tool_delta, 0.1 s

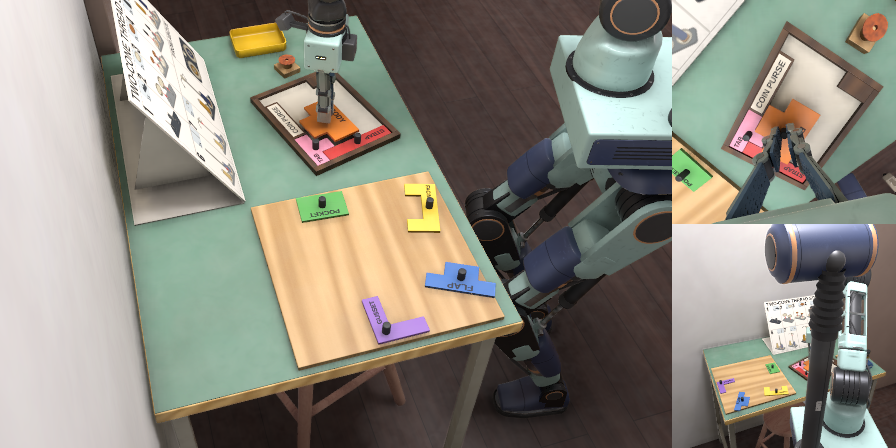R -7 929 1095, -1 100 0, 19 0 98, 12. Base. Camera 980, 1 75 66, 100 -1 0

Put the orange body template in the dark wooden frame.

R500500501500500500488 B500500500
